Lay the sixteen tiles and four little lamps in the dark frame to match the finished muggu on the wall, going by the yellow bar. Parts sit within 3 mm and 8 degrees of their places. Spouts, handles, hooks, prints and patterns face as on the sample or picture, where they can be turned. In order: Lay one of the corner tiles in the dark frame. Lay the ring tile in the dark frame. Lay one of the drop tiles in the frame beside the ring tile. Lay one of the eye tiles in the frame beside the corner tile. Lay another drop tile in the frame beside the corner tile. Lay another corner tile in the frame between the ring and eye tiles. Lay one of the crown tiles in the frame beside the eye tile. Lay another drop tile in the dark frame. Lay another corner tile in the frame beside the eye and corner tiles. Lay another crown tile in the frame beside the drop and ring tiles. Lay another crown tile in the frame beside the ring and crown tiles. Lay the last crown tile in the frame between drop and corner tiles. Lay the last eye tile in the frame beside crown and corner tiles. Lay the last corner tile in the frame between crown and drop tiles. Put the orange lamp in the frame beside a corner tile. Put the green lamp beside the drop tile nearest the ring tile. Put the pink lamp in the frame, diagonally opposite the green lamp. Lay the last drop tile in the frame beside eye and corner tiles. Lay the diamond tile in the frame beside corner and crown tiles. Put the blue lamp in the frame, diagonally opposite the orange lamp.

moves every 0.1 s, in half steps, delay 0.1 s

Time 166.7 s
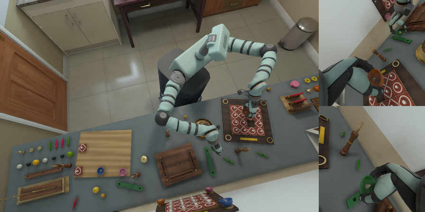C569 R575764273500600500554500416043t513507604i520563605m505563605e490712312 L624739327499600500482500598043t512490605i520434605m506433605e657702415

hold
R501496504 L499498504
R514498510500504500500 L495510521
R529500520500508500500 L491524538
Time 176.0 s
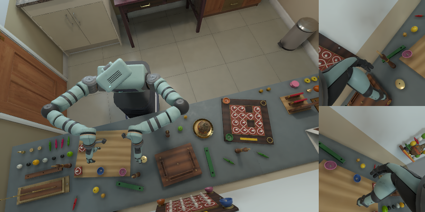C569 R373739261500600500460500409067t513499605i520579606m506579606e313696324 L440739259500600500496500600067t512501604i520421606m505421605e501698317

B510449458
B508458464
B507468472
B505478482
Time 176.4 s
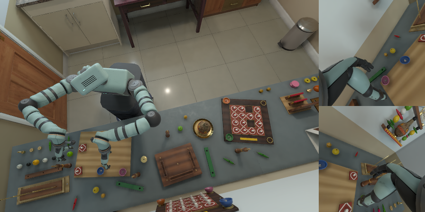C569 R332739264501600500449500414067t513499605i520579606m506579606e284696333 L399739254501600499508501600067t512501604i520421606m505421605e471698305

B502489491
hold
hold
hold
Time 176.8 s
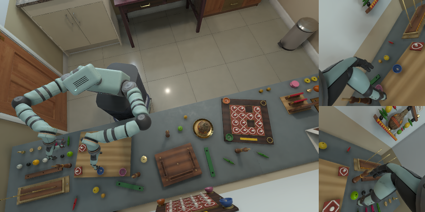C569 R325739265500600500447500415067t513499605i520579606m506579606e280696334 L392739254500600499511501599067t512501604i520421606m505421605e466698304

hold
hold
hold
hold
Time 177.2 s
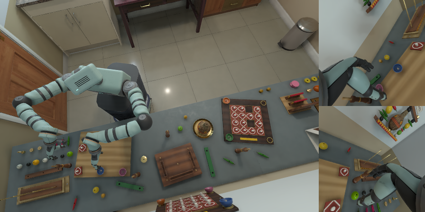C569 R325739265500600500447500415067t513499605i520579606m506579606e280696334 L392739254500600499511501599067t512501604i520421606m505421605e466698304

hold
hold
R502514490500496500500 L509514495500498500500
R504536475500490500500t500506500i500494500m500494500 L520534485500496500500
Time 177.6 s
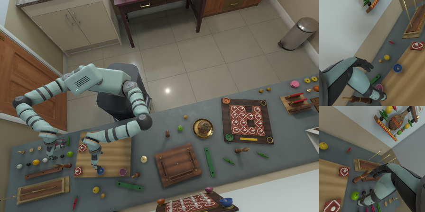C569 R326739265500600500447500415067t513499605i520579606m506579606e281697334 L393739254500600499511501599067t512501604i520421606m505421605e467699303

R506556461500484500500t500511500i500489500m500489500 L533556475500492500500
R509570450500482500500i500489500m500489500 L540570468500490500500
R510576446498480500500t500510500i500489500m500488500 L543576465500490500500
R510578444498478498500t500510500i500494500m500494500 L543576465500490500500
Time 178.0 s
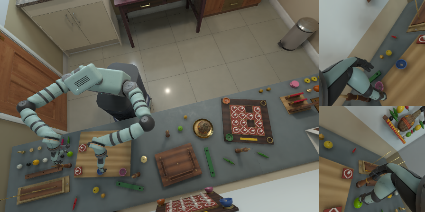C569 R327753255500600501457501409047t513509605i520568606m505569606e282709327 L400753247500600500504500600067t512501604i520421606m505421605e471707302

R510578444498478498500t500509500i500495500m500494500 L544578467500488500500
R508580446498478500500t500500499m500498499 L544578467498488500500
R508576448498478500500t500504499i500494499m500494499 L542574467498490500500
R509570450498480500500t500500499i500499500m500499500 L540568470500490500500
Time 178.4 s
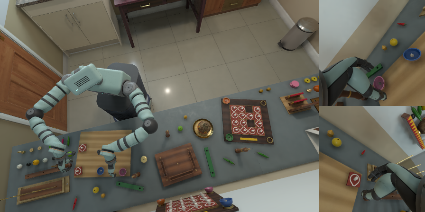C569 R329771243500600501473501404034t513516604i520562606m505562605e287723321 L410771239500600500496500600067t512501604i520421606m505421605e473716301

R506554461498486500500t500505500i500498500m500498500 L531552477500492498500
R504538475498490498500t500500501i500501500 L520534485
R502518490t500501500i500499499 L509516495498498500500
Ri500501500
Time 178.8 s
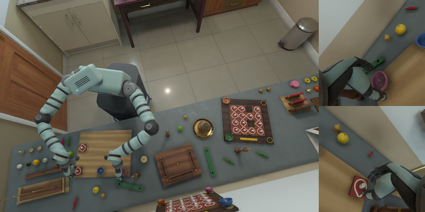C569 R330782234500600501483501401029t513518605i520560605m505560605e291730319 L416782234500600500491500600067t512501604i520421606m505421605e474721300

R498496502i500501500
hold
hold
hold
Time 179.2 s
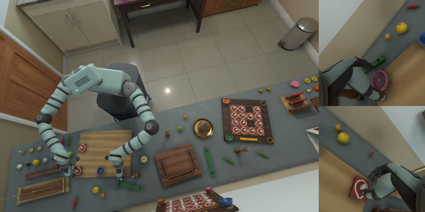C569 R330783234500600500483500401029t513519604i520561605m505560605e291730319 L416783234500600500491500600067t512501604i520421606m505421605e474721300

Ri500499500
hold
L500496502
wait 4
R499496504
hold
hold
hold
R501508504t500504500i500496500m500495500 L498510502t500495500i500504500m500505500
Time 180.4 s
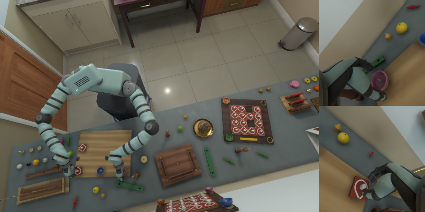C569 R330783234500600500483500401028t513519604i520560605m505560605e291730319 L416782234500600500491500600067t512501604i520421606m505421605e474721300

R503522504 L496522503
R503524504i500496500m500495500 L496522503t500495500i500504500m500505500e487508492
R498516502t500503500i500496500m500495500 L498516502t500495500i500504500m500505500e489504494
R498506502t500503500i500496500m500495500 L500506502500500500500t500495500i500504500m500505500e493508495
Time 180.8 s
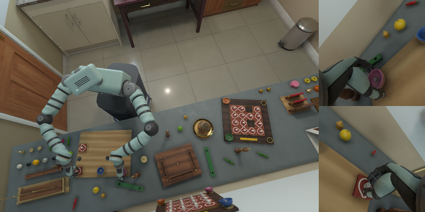C569 R331787234500600500483500401019t513523604i520555605m505554605e291732319 L415788234500600500491500600056t512495604i520426606m505427605e473723300

R501500504i500496500m500495500 Lt500495500i500504500m500505500
Rt499503500i500496500m500495500 Lt500496500i500504500m500505500
Rt499503500i500496500m500495500 Lt500496500i500504500m500505500
Rt500503500i500495500m500495500 Lt500496500i500505500m500505500
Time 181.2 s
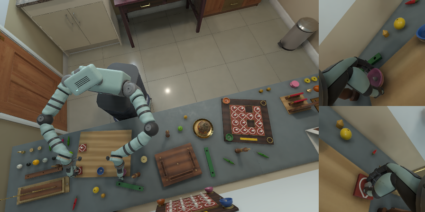C569 R331788234500600500483500401011t513526604i520550605m505548605e291733319 L416788234500600500491500600046t513491605i520431606m505432605e473723300

R498494502t500503500i500495500m500495500 Lt500501500i500505500m501500500
R498476502t500499500i500495500m500500499 Lt500501500i500505500
R501454504t500501500i500497500m500498499e504474499 L499492504t500498500i500501500m500502500
R503428508500498500500t500505499i499499499m500497498 L499474504t501492500i500501500m500504499
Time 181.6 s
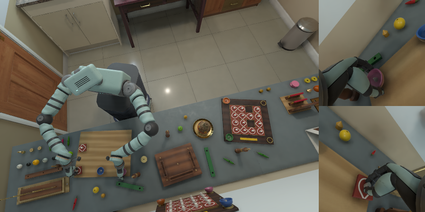C569 R331783234500600500483500401008t512525605i520546606m506546605e291730319 L415788234500600500491500600046t512492605i520434606m506433606e473723300

R510410515500496500500t501509498i499499499m500496499 L501452504t501489499i500502499m500505499
R522408527500496500500t501507498 L499428506500508500500
R536414537500496500500t501507498i500497499 L498410510500514500500i500504499m500505499
R545420544500496500500m499496499 L497402519500520500500
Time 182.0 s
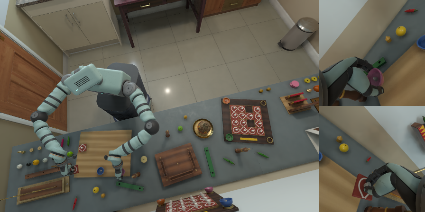C569 R336765239500600500486500401006t513527604i520547605m506545606e289719320 L415774235500600500496500600043t513489604i520434605m506433605e475717302

R550424549500494500500t500507498m499496498 L494402529500524500500i499504500
R552428553t500508498i499495498m499496498 L492406540500526500500
R553432555502496500500 L491408546502526500500
R550436551502494502500 L491412546502526500500
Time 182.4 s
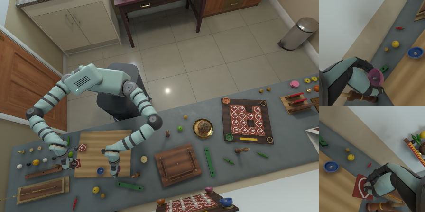C569 R347749250500600500489500401005t513528604i521547605m505544605e291709322 L414753243500600500515500599043t513489604i520434605m506434605e481709308

R548442547 L490420542500524500500
R536454539500496500500t501507498i498496499 L493438533500518500500
R524466527t501505498i499497499m500498499 L496456525502512500500
R512482512 L496474513502506500500
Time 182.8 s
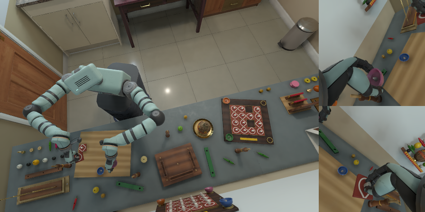C569 R356739258499600500492500400005t513528604i520547606m505544605e294702323 L413740250500600500530500596043t513489604i520434605m506434605e483705311

R503492506t500505499 L497490505
Ri499496499
hold
hold
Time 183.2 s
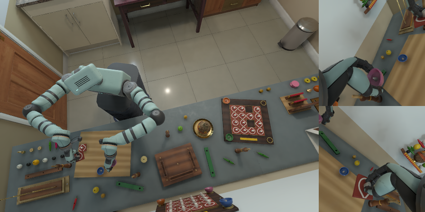C569 R356739258500600500492500400006t513527604i520547606m505544605e295702323 L413739250500600501530499595043t513489604i520434605m506434605e483704312

hold
hold
L498496502
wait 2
Lt499492500 B500501501
Rt500506498m500499500 B500506505
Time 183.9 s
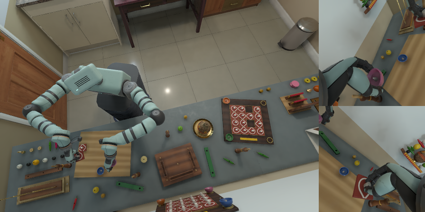C569 R356739258500600500492500400006t513527604i520547606m505544605e295702323 L413739250500600501530499595043t513490604i520434605m506434605e483704312

B499513510
B498519515
B498526521
B498532526
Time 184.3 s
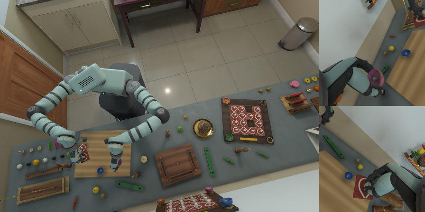C569 R370739257500600500497500400006t512528604i520547606m505545606e307702318 L427739251500600500526499597043t512490605i520434605m506434605e496704315

B497538530
B496543534
L503496504 B495548539
B494553543
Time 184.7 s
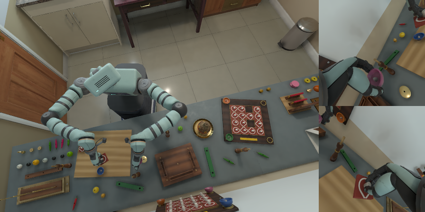C569 R405739254500600500507500400006t512528604i520547606m505545606e335702309 L462739254500600501515499599043t512490605i520434605m506434605e523704326

B494557546
B494561549
Lt501491499 B493564552
B492567554
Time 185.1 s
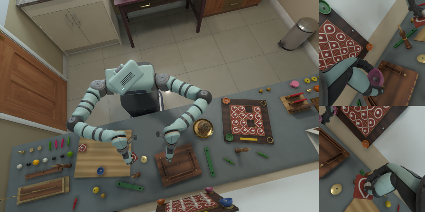C569 R455739258500600500522500402006t512528604i520547606m505545606e378702301 L512739266500600501500499600043t512490605i520434605m506434605e561704346

B492569556
B492570557
B492571558
B492571557
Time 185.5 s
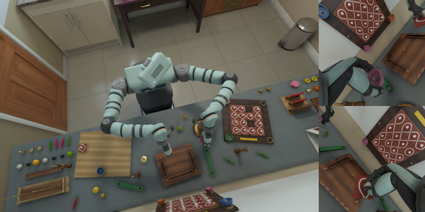C569 R512739271500600500539500408006t512528604i520547606m505545606e428702301 L566739290500600500483499599043t512490605i520434605m506434605e600704377

B492570557
B492569556
L494494503 B492568555
B493566553
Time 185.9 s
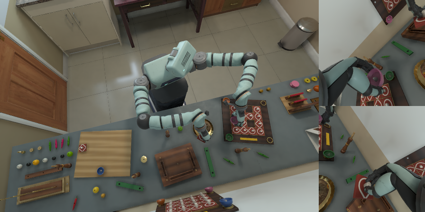C569 R565739294500600500554500416006t512528604i520547606m505545606e477702308 L615739322500600500466499594043t512490605i520434605m506434605e634704414

B493562551
B494559548
B494555545
B495551541
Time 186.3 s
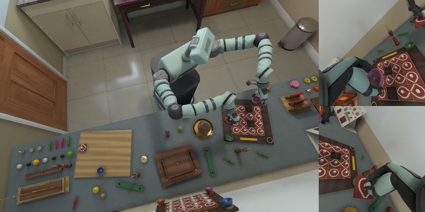C569 R607739321500600500566500425006t512528604i520547606m505545606e517702322 L652739356500600500452500588043t512490605i520434605m506434605e656704449

B496546537
B496541533
B496535528
Rt502505499m500497499 B497529523
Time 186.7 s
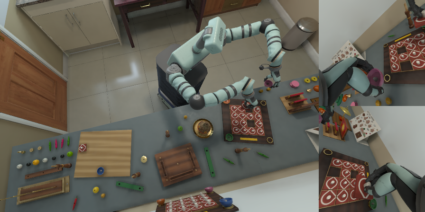C569 R633739344500600500574500432006t512528604i520547606m505545606e544702335 L675739383499600500444499583043t512490605i520434605m506434605e669704476

B499522519
B499516514
B499510508
hold
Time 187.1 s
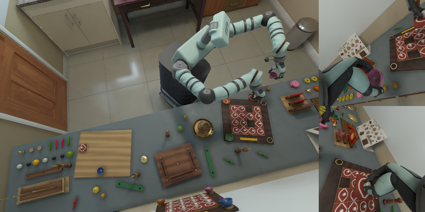C569 R643739354500600500576500436006t513527604i520547606m505544606e555702341 L683739395499600500440499580043t512490605i520434605m506434605e674704487

hold
hold
hold
hold
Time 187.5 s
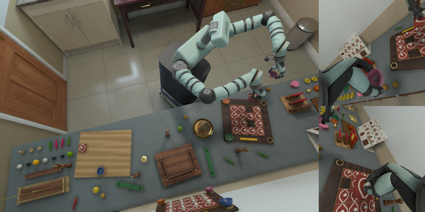C569 R643739353500600500577500436006t513527604i520547606m505544606e555702341 L682739394500600500440499580043t512490605i520434605m506434605e674704488

hold
Rt500506498m500499499
hold
hold
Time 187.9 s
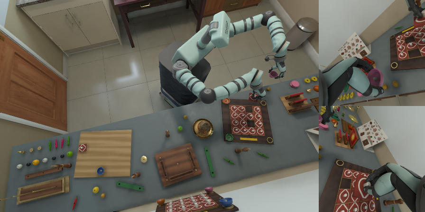C569 R643739354500600500577500436006t513527604i520547606m505544606e555702341 L683739395500600500440500580043t512490605i520434605m506434605e674704488

hold
R506514499500498500500 L500512484500502500500
R516534496500496498500 L505532463500504498500
R525554490500492498500 L508552442500508498500
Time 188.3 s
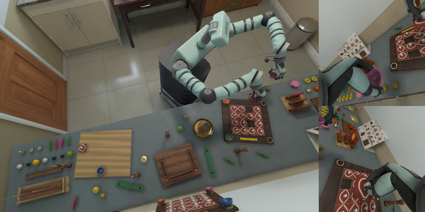C569 R645743353500600499577499437006t513527604i520547606m505544606e556704341 L683743391500600500441500581043t512490605i520434605m506434605e675706484

R530568487502490498500 L509564428500510498500
R535576489501488496500t500506499i498495498m500498499 L511570424499510496500
R533580491499488496500 L509570424499510496500
R529582490499490496500t500507499i498494498m500497499 L507574428499510496500
